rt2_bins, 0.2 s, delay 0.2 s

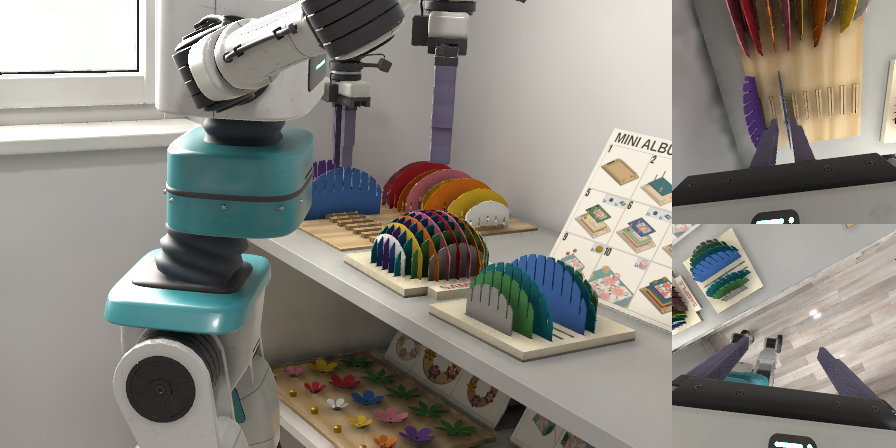R 329 -200 325, 0 0 -100, 0 -100 0, 128. L 126 654 129, 0 0 -100, 57 -82 0, 21. Base. Camera 334 -1607 573, -9 96 -25, 99 11 4

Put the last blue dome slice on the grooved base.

0 128 128 128 128 128 128 0 128 128 125 128 128 128 213 128 128 128
